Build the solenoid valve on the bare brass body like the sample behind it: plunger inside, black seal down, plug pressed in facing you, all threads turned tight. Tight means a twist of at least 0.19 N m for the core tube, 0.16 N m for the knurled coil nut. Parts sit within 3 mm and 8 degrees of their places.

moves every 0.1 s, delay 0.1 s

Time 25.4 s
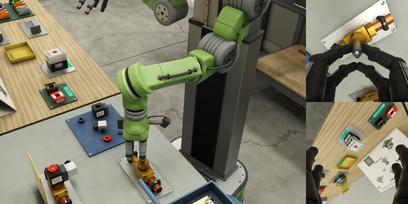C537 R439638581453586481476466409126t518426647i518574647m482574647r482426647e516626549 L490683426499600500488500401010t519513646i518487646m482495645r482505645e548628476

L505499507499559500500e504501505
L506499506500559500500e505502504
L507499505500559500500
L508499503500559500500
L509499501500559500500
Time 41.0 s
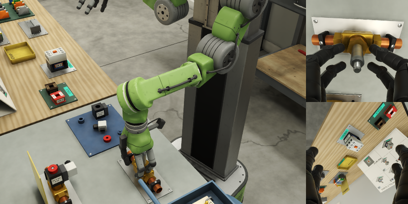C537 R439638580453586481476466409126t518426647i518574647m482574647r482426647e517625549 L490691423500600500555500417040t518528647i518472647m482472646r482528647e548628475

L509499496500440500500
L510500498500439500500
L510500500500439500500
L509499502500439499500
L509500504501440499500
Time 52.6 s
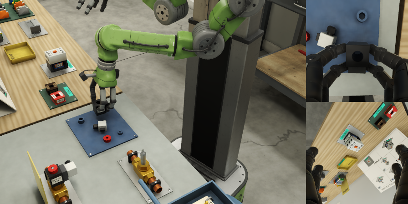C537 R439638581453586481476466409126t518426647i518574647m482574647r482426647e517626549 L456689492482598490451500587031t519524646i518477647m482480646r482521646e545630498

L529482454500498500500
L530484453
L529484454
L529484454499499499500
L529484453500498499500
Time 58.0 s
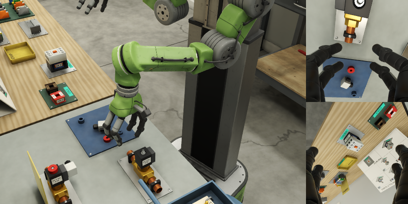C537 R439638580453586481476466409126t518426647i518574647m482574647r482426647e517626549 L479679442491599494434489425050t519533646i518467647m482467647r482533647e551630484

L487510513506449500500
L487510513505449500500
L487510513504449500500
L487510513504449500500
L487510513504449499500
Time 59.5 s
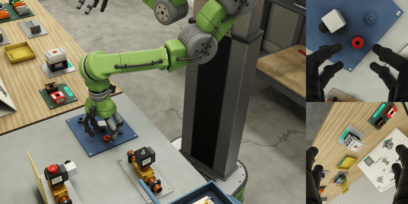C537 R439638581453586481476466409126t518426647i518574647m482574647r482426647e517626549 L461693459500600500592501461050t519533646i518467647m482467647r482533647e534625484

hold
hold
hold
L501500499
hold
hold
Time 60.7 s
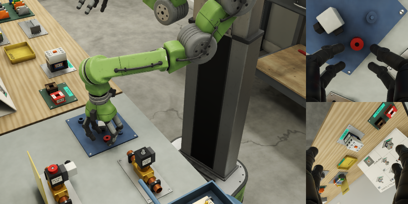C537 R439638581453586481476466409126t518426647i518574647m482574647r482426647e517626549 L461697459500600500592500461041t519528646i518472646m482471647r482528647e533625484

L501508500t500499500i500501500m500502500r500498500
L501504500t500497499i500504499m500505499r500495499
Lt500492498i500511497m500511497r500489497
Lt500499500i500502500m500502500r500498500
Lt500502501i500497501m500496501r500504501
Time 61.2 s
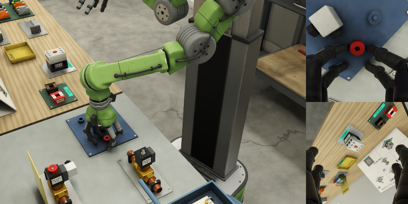C537 R439638581453586481476466409126t518426647i518574647m482574647r482426647e517626549 L461701459500600500592500461033t519525646i518476646m482477646r482523646e533625484

hold
Lt500501501i500498501m500499501r500501501
Lt500494501i500506501m500505501r500496501
Lt500492500m500507500r500493500
L502500500501501500500t500495498i500506498m500506498r500494498
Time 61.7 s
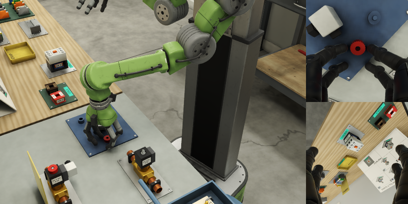C537 R439638581453586481476466409126t518426647i518574647m482574647r482426647e517626549 L461701459500600500592500461032t519524646i518476646m482477646r482523646e533625484

Lt500490496i500514495m500515495r500485495
Lt500486495i500520492m500520492r500480492
hold
Lr500490496
Li500519493m500507497
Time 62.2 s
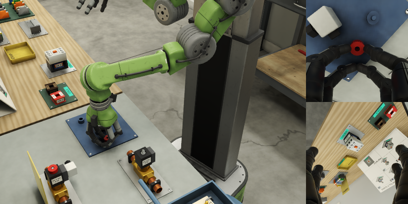C537 R439638581453586481476466409126t518426647i518574647m482574647r482426647e517626549 L461701459500600500592500460018t519517646i518483645m482494642r482506642e533625483

hold
Lt500487495
hold
L504491497500499500500
L508481493500497500500
L516474484500485500500
L526473474500469500500
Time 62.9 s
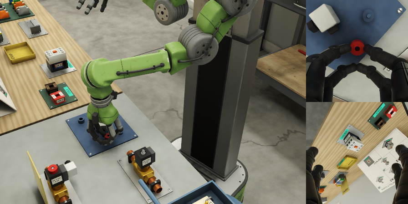C537 R439638581453586481476466409126t518426647i518574647m482574647r482426647e517626549 L463696457500600500593500463018t519517646i518483646m482494642r482506642e535625483

L533473469500456500500
L536473468500450500500
L536473469500447499500
L536473470501446499500
L534472472501447499500
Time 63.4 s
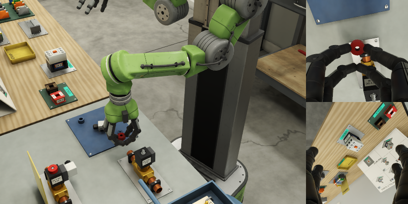C537 R440638580453586481476466409126t518426647i518574647m482574647r482426647e517626549 L480682441499600500590501544018t519517646i518483646m482494642r482506642e545629481

L534472473501447499500
L532476475500450498500
L529482476500456498500
L522494480500469499500
L514507487500484499500
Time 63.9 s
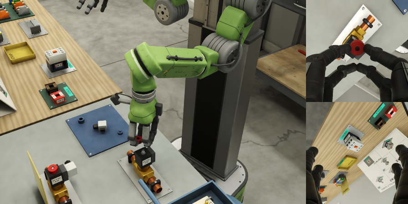C537 R439638580453586481476466409126t518426647i518574647m482574647r482426647e517626549 L495670429499600501531500595018t519517646i518483646m482494642r482506642e551629478

L507510493500495499500
L503506498
L501501501
hold
hold
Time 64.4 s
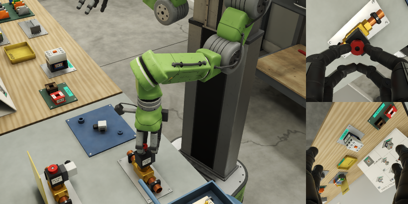C537 R439638580453586481476466409126t518426647i518574647m482574647r482426647e517626549 L499673425500600501517499599018t519517646i518483646m482494642r482506642e552630477

hold
L500503500
L500506500
L501507501
L501505501
L501503501
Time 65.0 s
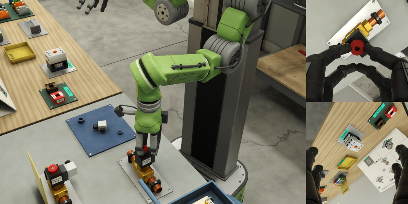C537 R439638580453586481476466409126t518426647i518574647m482574647r482426647e517626549 L499675425500600501517499598018t519517646i518483646m482494642r482506642e552630477

hold
hold
L500499498500514500500
L499499496500529500500
L497499494500543500500
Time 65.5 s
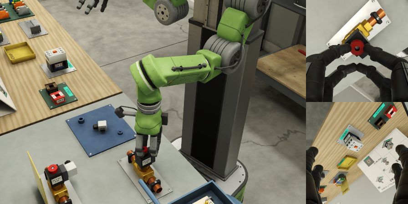C537 R439638580453586481476466409126t518426647i518574647m482574647r482426647e517626549 L499676425500600501524499597018t519517646i518483646m482494642r482506642e552630477

L496500494499552500500
L494499495499557500500
L493499496500558500500
L492500497500559500500
L492500499500559501500
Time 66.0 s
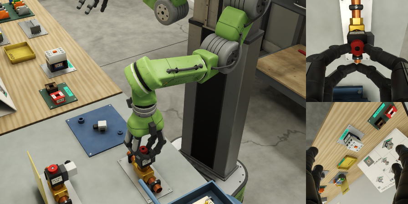C537 R439638580453586481476466409126t518426647i518574647m482574647r482426647e517626549 L496676421501600500592499540018t519517646i518483646m482494642r482506642e550628474

L492499501500559501500
L492499503500558501500
L493500505499558500500
L494499506499558500500e498501502
L496499508500559500500e499501502
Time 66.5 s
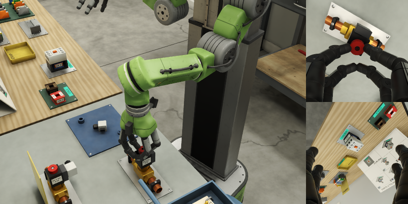C537 R439638580453586481476466409126t518426647i518574647m482574647r482426647e517626549 L491676422500600499579499439018t519517646i518483646m482494642r482506642e547626474

L497500508500559500500e500501503
L499500509500558500500
L501499509500558500500
L503499509500559500500
L504500508500559500500
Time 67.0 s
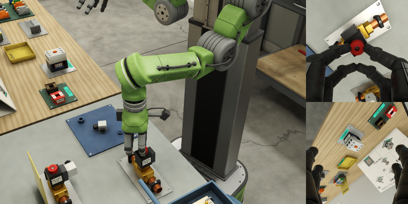C537 R439638581453586481476466409126t518426647i518574647m482574647r482426647e517626549 L490676426500600499486499401018t519517646i518483646m482494642r482506642e548626476

L506500507500559500500
L508499506500559500500
L509499504500559500500
L509500503500558500500
L510500501500558500500
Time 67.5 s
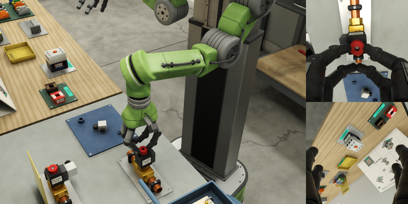C537 R439638581453586481476466409126t518426647i518574647m482574647r482426647e517626549 L492676430499600500407499464018t519517646i518483646m482494642r482506642e551626479

L510499499500559500500
L509499497500559500500
L508500495500559500500
L507500494499558500500
L506499493499555501500
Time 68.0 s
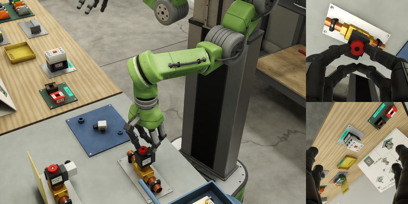C537 R439638581453586481476466409126t518426647i518574647m482574647r482426647e517626549 L497676429500600500423500564018t519517646i518483646m482494642r482506642e554624480

L504499495500535500500
L501500498500514500500
Li501518493
hold
Li501518493m500507497r500493497
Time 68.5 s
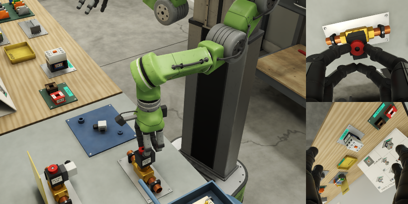C537 R439638580453586481476466409126t518426647i518574647m482574647r482426647e517626549 L498676427500600500466500594018t519517646i518483646m482494642r482506642e554623480

Lt500496499i501508498m500498502r500503502
Lt500515505i501487504m500477508r500523508
Lt500537506i500462505m500452509r500549509
Lt500550501i500449502m500446505r500554505
L501499501i500456497m500458498r500542498
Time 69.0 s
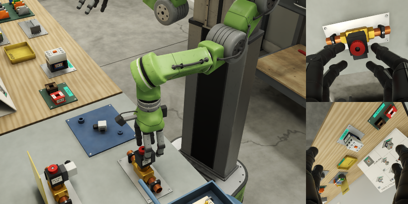C537 R439638580453586481476466409126t518426647i518574647m482574647r482426647e517626549 L498676427499600500466500594044t519531651i518471650m482474650r482526650e554623480

Lt500523494i500474494m500472494r500528494
Lt500511497
Li500495498
Lt500503499
L500500501500496500500t500490500i500504500m500504500r500496500
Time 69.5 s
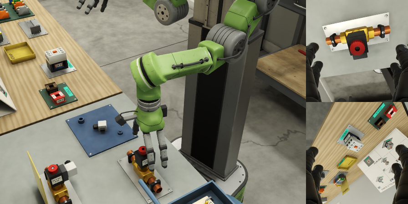C537 R439638580453586481476466409126t518426647i518574647m482574647r482426647e517626549 L498676427499600500466500594126t519574647i518427647m482427647r482573647e554623480

L500500503500485500500t500487500i500511500m500510500r500490500
L499499504500471500500t500488500i500512500m500511500r500488500
L497499506500457500500t500492499i500511499m500510499r500489499
L495499506500448500500t500495499i500511499m500510499r500489499
L493499506500444500500t500496500i500511500m500511500r500489500
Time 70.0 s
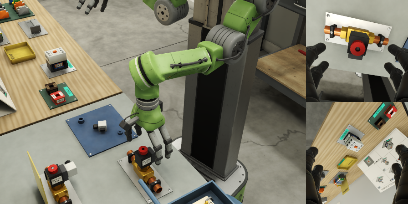C537 R439638580453586481476466409126t518426647i518574647m482574647r482426647e517626549 L497676429500600500426500567103t519559647i518441647m482440647r482559647e554624480

L492499504500443500500t500495500i500513500m500512500r500488500
L492500502500443500500t500494500i500513497m500513498r500487497
L492499500500442500500t500492500i500512493m500512494r500488493
L493499499500443500500t500492500i500513487m500513488r500487487
L494499497500443500500t500491498i500512487m500512486r500488487
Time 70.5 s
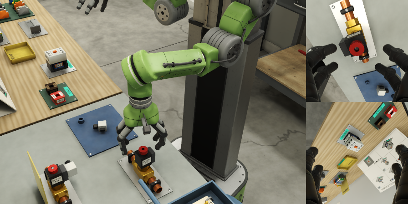C537 R439638580453586481476466409126t518426647i518574647m482574647r482426647e517626549 L493676430500600500402500480077t519552647i518458644m482457644r482542644e552625479

L494499495500443500500t500491495i500511491m500511490r500489491
L495499494500443500500t500491491i500510496m500510495r500490496
L497499493500443500500t500490488i500509499m500509499r500491499
L498499492500443500500t500489488i500506499m500506499r500494499
L500499492500443500500t500490493m500504500
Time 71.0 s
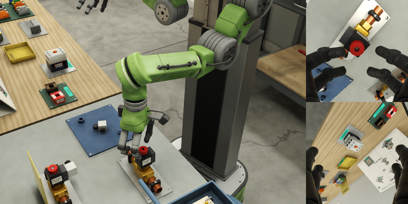C537 R439638580453586481476466409126t518426647i518574647m482574647r482426647e517626549 L490676427500600500477500403042t519535636i518476631m482476631r482524631e548626476

L502500493500443500500t500493497i500501500
L503500493500442500500t500494499r500499500
L505499493500442500500t500495499
L506498494500443500500t500495499i500502499m500502499r500499499
L508499496500443500500t500494499i500506498m500506497r500495498
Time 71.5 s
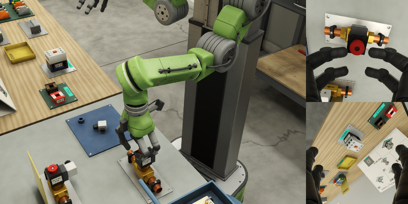C537 R439638580453586481476466409126t518426647i518574647m482574647r482426647e517626549 L491676422500600500572500431029t519523630i518478631m482478631r482522630e547626474

L509500497499443500500t499500500i500501500m500501499r500499500
L509499498499443500500t500500501i500499501m500499501r500501501
L510499500500443500500i500497501
L509499503500443500500m500498501
L509500505500443500500
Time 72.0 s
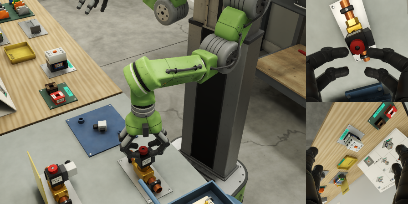C537 R439638580453586481476466409126t518426647i518574647m482574647r482426647e517626549 L496676421500600500596500527026t519521631i518479631m482479631r482521630e549628474

L507500505500447500500
L506500505500458500500
L504499504500470500500
L502499503500480500500
L501500502500487500500
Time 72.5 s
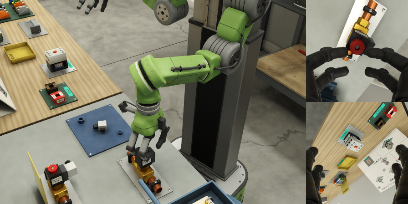C537 R439638580453586481476466409126t518426647i518574647m482574647r482426647e517626549 L498676423500600500551500586027t519521631i518479631m482479631r482521631e552630477

L501501501500494500500
L500503501
L500504501
L501505501
L501505500
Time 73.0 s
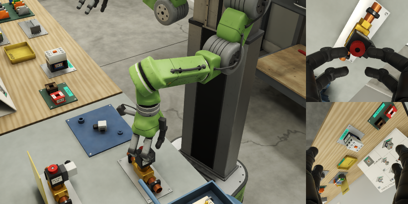C537 R439638580453586481476466409126t518426647i518574647m482574647r482426647e517626549 L498678424500600500543500590027t519521631i518479631m482479631r482521631e552630477

L501505500
L501503501
L501502501
hold
hold
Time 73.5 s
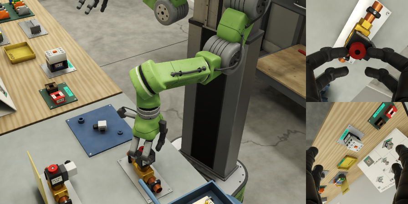C537 R439638580453586481476466409126t518426647i518574647m482574647r482426647e517626549 L498680424500600500544500590027t519521631i518479631m482479631r482521631e552630477

L501500501500501500500t500498500i500502500m500502500r500498500
L500500500500503500500t500494500i500505500m500505500r500495500
L500500499500509500500m500505500
L499499498500518500500t500499500i500505500m500505500r500495500
L497499497500534500500t500502499i500500499m500505500r500495500
L495500495500549500500t500499498i500504498m500503498r500497499
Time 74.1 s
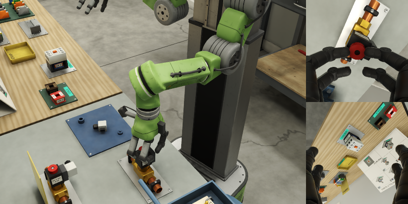C537 R439638581453586481476466409126t518426647i518574647m482574647r482426647e517626549 L498680423500600500552500585020t519518631i518482631m482483631r482517631e552630477

L493500496500556500500t500496497i500507496m500505497r500495497
L492499498500558501500t500493497i500510496m500507496r500494496
L492499500500558501500i500509496m500505497
L492499501500558500500t500493498i500511496m500505498r500495498
L492499503500558500500t500493497
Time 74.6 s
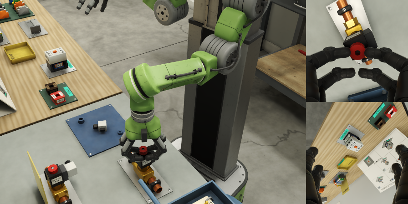C537 R439638580453586481476466409126t518426647i518574647m482574647r482426647e517626549 L494680421500600500600500501019t519518630i518483630m482491627r482509627e549628474

L493499505500558500500
L494499507500558501500i500511495
L495500508500558501500
L497500509500558500500
L499500509500558500500
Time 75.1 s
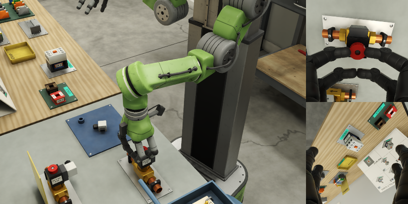C537 R439638580453586481476466409126t518426647i518574647m482574647r482426647e517626549 L490680424500600500551500414019t519518631i518483631m482493626r482507626e548627475

L501500509500558500500
L503500509500558500500e504503505
L504500508500558500500e505504505
L506500507500558501500e506503505
L507500506500558501500e507501505
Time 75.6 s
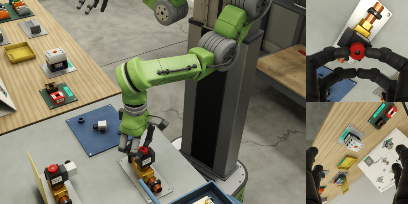C537 R439638581453586481476466409126t518426647i518574647m482574647r482426647e516626549 L490680428500600500450500413019t519517631i518483631m482493626r482507626e549628477

L508500505500558500500e507501505
L509500503500558500500
L509500501500558500500
L509500499500558500500
L509500498501558500500
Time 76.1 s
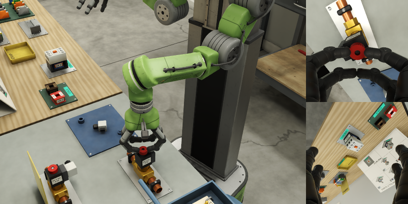C537 R439638581453586481476466409126t518426647i518574647m482574647r482426647e517626549 L494680430500600500400500500019t519517630i518483631m482493626r482507626e552628480

L508500496501558500500
L507500494500558501500
L506500493500558501500
L504500493500555500500
L502500495500535500500
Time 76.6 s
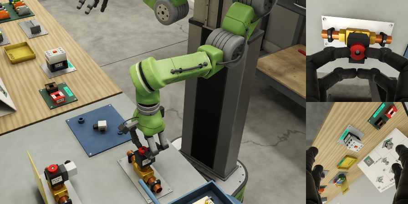C537 R440638580453586481476466409126t518426647i518574647m482574647r482426647e517626549 L498680428500600500450500587019t519518631i518483631m482493626r482507626e554626480

L501500499500513500500
hold
hold
Lt500495498i500509496
L500500501500497500500t500498500i500503499
L500500502500487500500t500501500i500499500m500499500r500501500
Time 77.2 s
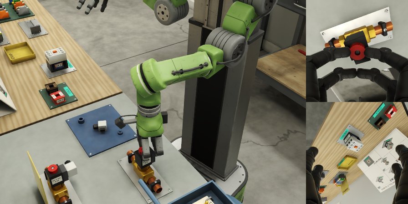C537 R440638580453586481476466409126t518426647i518574647m482574647r482426647e517626549 L499680427500600500479500598019t519517631i518483631m482493626r482507626e554626480

L499500504500475500500t500501500m500498500r500502500
L497500506500461499500t500502499i500498500m500497500r500503500
L496500507500450499500t500502499i500498500m500497500r500503500
L494499506500444500500t500505500i500494500m500492501r500508501
L494499505500443500500t500504500m500490502r500510502
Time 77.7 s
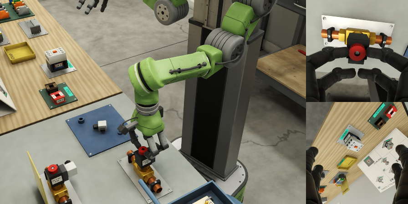C537 R439638580453586481476466409126t518426647i518574647m482574647r482426647e517626549 L498681428500600500440500580023t519520631i518481631m482491627r482509627e554627480

L493499504499443500500t500501500m500491503r500509503
L492499502499443500500i500501500m500494503r500506503
L492500500500443500500
L492499498500443500500m500498501r500502501
L493500497500443500500t499499500
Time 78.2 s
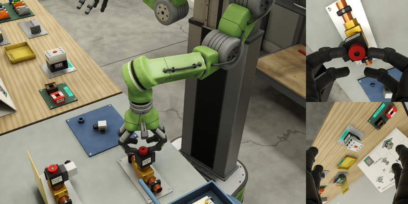C537 R439638580453586481476466409126t518426647i518574647m482574647r482426647e517626549 L493680430500600500402500479029t519522630i518477631m482480630r482520630e551627479

L494499496500443500500
L495499494500443500500
L497499493499443500500
L499500493499443500500
L500499492500443500500
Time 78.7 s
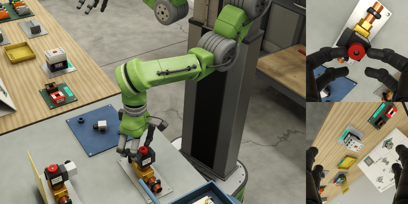C537 R439638580453586481476466409126t518426647i518574647m482574647r482426647e517626549 L490681427501600500468500405028t518522630i518478631m482479630r482521630e548627476

L502499492500443500500
L503499492500444500500
L505499493499444500500
L507499494499443500500
L508500496500443500500
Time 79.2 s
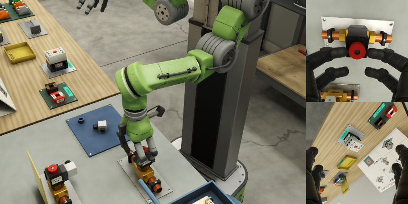C537 R439638580453586481476466409126t518426647i518574647m482574647r482426647e517626549 L491680423500600500565500424028t518521630i518478631m482479630r482521630e547627474

L508500497500443500500
L509500499500443500500
L509499500500443500500
L509499503500443500500
L509499504500443500500
